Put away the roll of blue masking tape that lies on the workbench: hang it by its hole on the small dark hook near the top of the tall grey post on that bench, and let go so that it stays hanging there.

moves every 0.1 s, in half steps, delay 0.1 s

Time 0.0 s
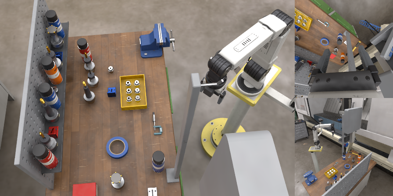C562 R551754394500600500576500435068

hold
R490508501502498501500
R476522502507496504500
R456540505512494507500
R439554507516490512500
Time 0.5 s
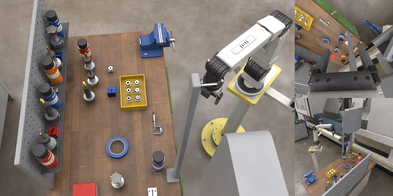C562 R546759394497600505578505438068

R423568510520486513500
R413578513524482514500
R406586516527478513500
R405588518529474514500
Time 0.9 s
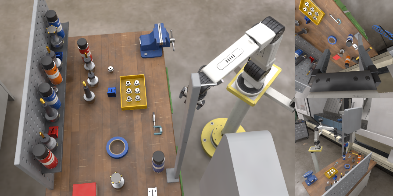C562 R528775397487597520584522450068

R405588518529470514500
R408588517529466514500
R408590517530464512500
R409590515533462511500
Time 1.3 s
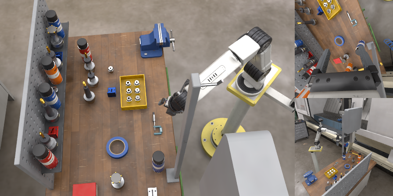C562 R509794400471589535590538478068

R410592514533458511500
R412594510532454509500
R414594509533452507500
R416592506533448507500
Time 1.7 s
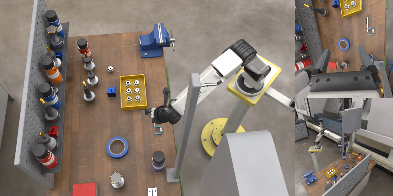C562 R490813403454577543588544517068

R423592503532446504500
R427592500531446501500
R433590497530446500500
R438590495528446500500
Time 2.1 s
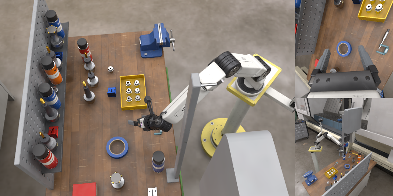C562 R475833403437567538573536558068

R443590496529446498500
R446588495527446497500
R451588493525444496500
R457588494526444494500
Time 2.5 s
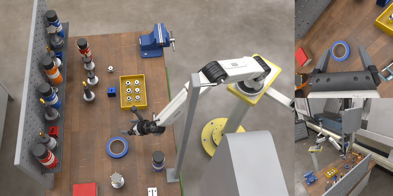C562 R464852402426563524545520587068

R464580494524448493500
R473570494522454494500
R481556496516464495500
R488540498511474497500
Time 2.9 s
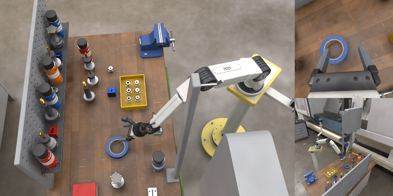C562 R458867401424564509514503599068

R491524500505484498500
R496510500503494499500
hold
hold
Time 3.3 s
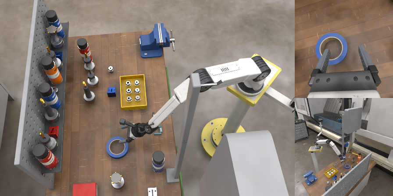C562 R457870401424564506507500600068

R500502500
R493510501
R486522501
R478536502
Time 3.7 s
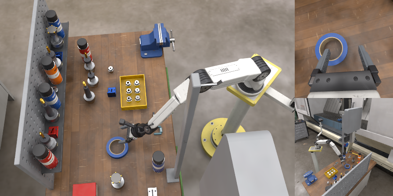C562 R455873401424564506507500600068

R476544502
R478546502
R481542501
R486536501
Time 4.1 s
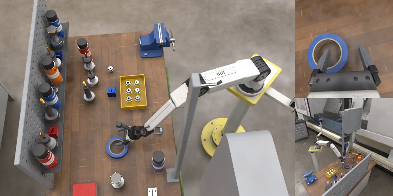C562 R451882402424564506507500600068

R490526501
R496514500
hold
hold
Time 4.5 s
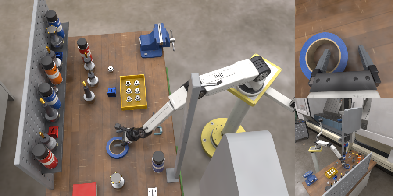C562 R449885402424564506507500600068

R500500500500500500460
R500500500500500500460
R500500500500500500460
R500500500500500500462
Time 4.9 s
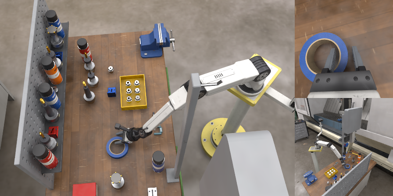C562 R449885402424564506507500600021

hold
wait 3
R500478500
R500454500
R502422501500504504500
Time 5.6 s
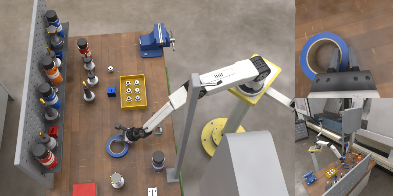C562 R449883402424564506507500600021

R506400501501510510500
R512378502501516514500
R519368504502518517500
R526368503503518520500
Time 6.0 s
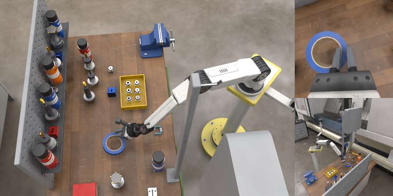C562 R451860402420558512515500599000

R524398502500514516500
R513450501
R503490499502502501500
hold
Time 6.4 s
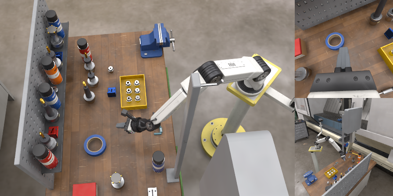C562 R455843403416551519523502597000

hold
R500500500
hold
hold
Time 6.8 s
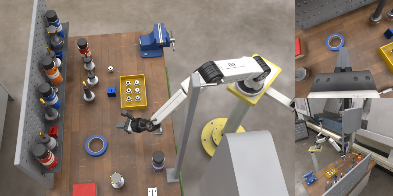C562 R455843402416551519523501597000

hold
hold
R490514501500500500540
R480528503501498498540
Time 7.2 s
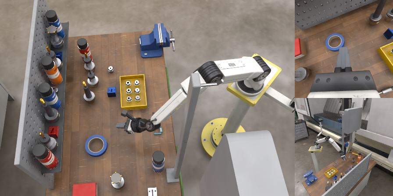C562 R455844402416551519523501597000

R469544503501496498540
R460554503499496497538
R452568503499494497500
R449574506501492498500
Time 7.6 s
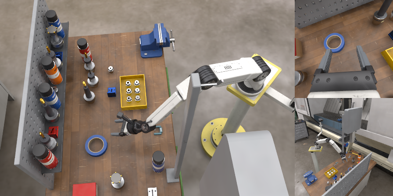C562 R447854403416552517520500598068

R453572506501492498500
R460564505500492500500
R470548504500494500500
R480534503500496500500
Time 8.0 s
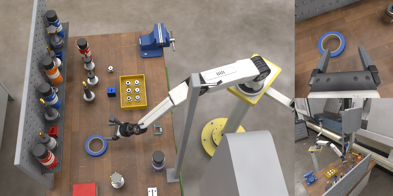C562 R438868404416553513515500599068

R489516503
R496506503500498500500
hold
hold
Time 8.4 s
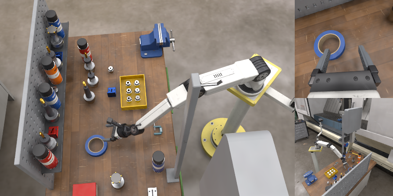C562 R436871405416553511513500599068

R493508501
R486518501
R480530503
R477534503
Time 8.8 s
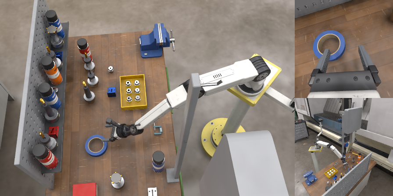C562 R434874405416553511513500599068

R477534503
R480530503
R486526501
R491518500
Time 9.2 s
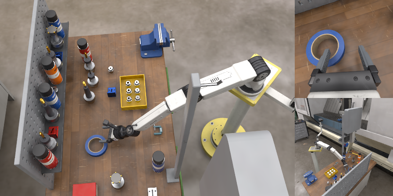C562 R430881406416553511513500599068

R501508503
R511502504
R519500506
R526502507
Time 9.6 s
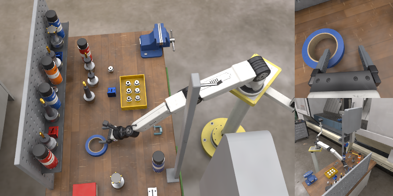C562 R431882406416553511513500599068

R526502507
R520502505
R503506499
R483510493
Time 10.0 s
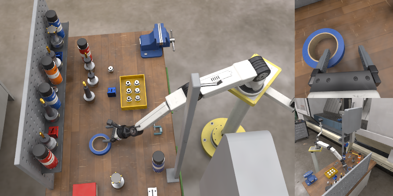C562 R435882407416553511513500599068

R476512494
R479508493
R485504494
R493502496
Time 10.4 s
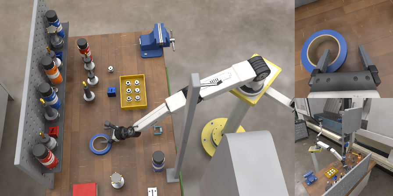C562 R431885406416553511513500599068

hold
hold
R498500499500500500460
R498500499500500500460
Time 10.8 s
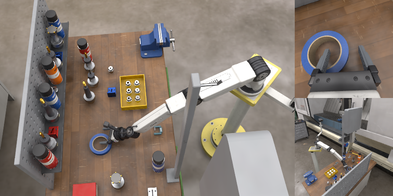C562 R430885406416553511513500599066

R500500500500500500460
R500500500500500500466
hold
R500502500
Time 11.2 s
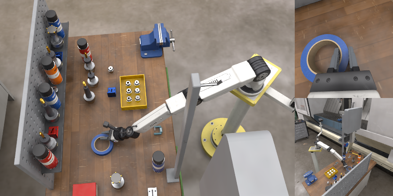C562 R430884406416553511513500599021

hold
hold
R500482500
R502460501
R502426501501506503500
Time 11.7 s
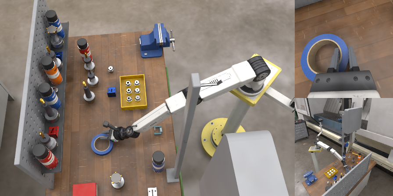C562 R430881406416553511513499599020

R508406502504514505500
R517386503507518508500
R528376507509520509500
R536372509509522512500
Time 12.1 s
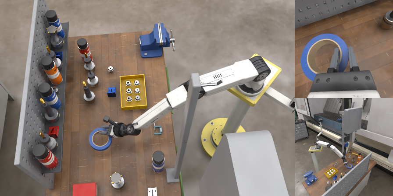C562 R434858407415548523524496597020

R542372507508522514500
R548374509508518514500
R552376509509516517500
R555378508508516518500
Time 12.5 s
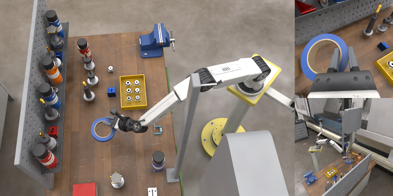C562 R444832408415537537538494592020

R560380508508514518500
R561380509506512517500
R564382508505510519500
R567382508506510522500
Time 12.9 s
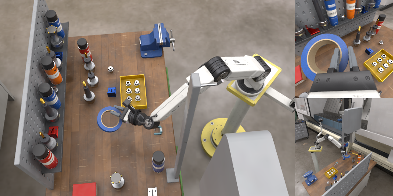C562 R456807410414524546546495589020

R570384507506508522500
R572386506505506524500
R573386504507506524500
R576388504504504525500
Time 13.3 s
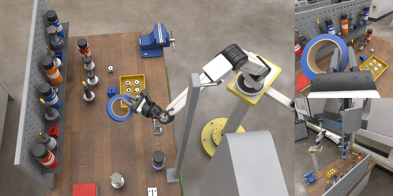C562 R472783411414507551551499586020

R578388500503502527500
R580390497503500527500
R581392495502500529500
R583394491502498529500
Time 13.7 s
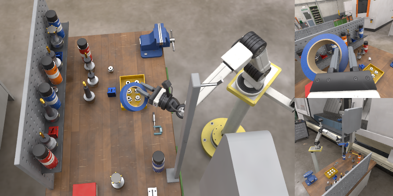C562 R489760411414489551550508586020

R584396490501496531500
R586396486501494531500
R588398485500492532500
R590400482499490531500
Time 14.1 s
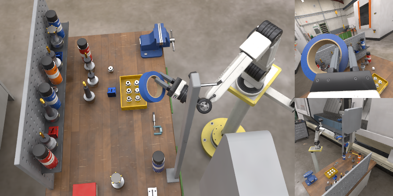C562 R507738408417470547543517588020

R590402479499488531500
R590402475499486531500
R591404473498482533500
R589404467498480533500
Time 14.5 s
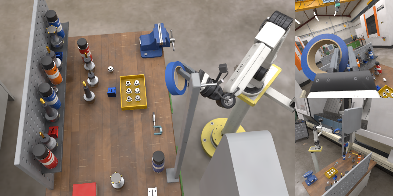C562 R526717403421452539529527592020

R588404462500480532500
R584402453503478531500
R578404443506476531500
R571402434508478530500
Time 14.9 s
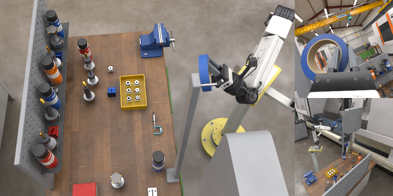C562 R544697393429435526507530595020

R562402429512480527500
R549408433515486527500
R533418441514492524500
R516434454513496518500
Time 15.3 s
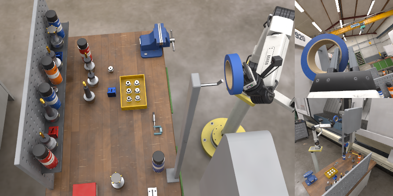C562 R555678380441421513492521597020

R506452469509500512500
R500474484
hold
hold
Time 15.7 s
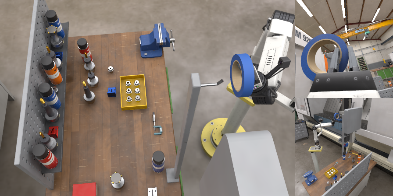C562 R556671376445417509491517598020

hold
R491498495
R479494488
R466492479501500498500
R460492473499498497500
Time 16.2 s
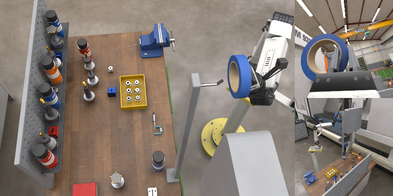C562 R552670373445417509491517598020

R453494474499498497500
R448494478
R450496483
R452500487
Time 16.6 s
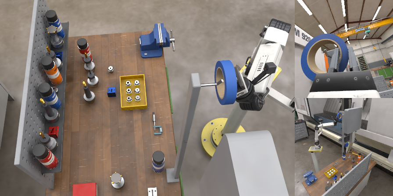C562 R542669369444418509490517598020

R457506492
R463514493
R475522495
R488528498
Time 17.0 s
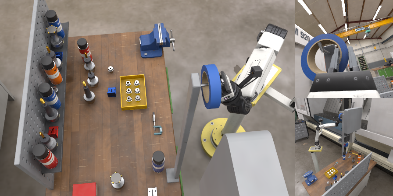C562 R534672367444418509490517598020

R496526500
R499520502
R499512502
R500504500
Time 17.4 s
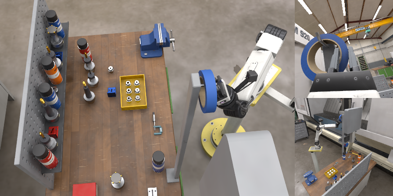C562 R533676367444418509490517598020

hold
hold
R500502500501500498521
hold
hold
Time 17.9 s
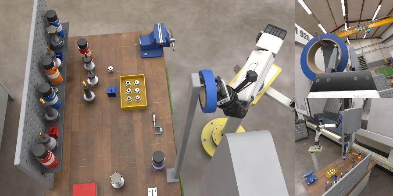C562 R533677367443418509490517598041

hold
R509502500500500500507
R527510501
R547522501500500500510
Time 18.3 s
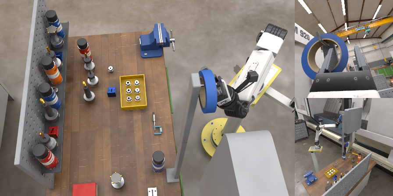C562 R536677367443418509490517598048

R564536499
R570546498500500500510
R568554497
R557550497
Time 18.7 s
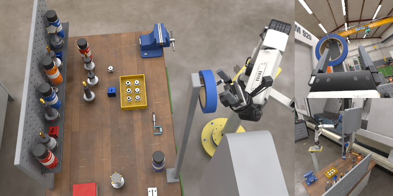C562 R550687367443418508490517598068

R543538497
R524524498
R510512499
hold
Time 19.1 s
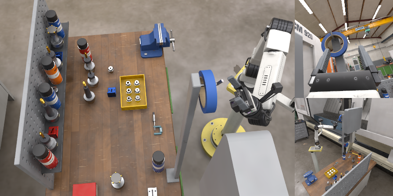C562 R556692367443418509490517598068

hold
hold
hold
hold
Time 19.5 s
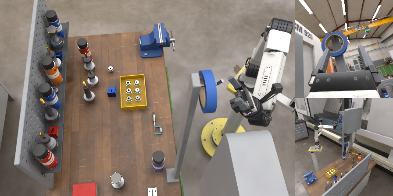C562 R556693366443418509490517598068

hold
hold
hold
hold
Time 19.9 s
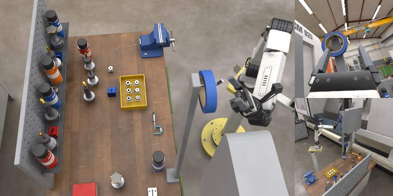C562 R556693366443418509490517598068

done
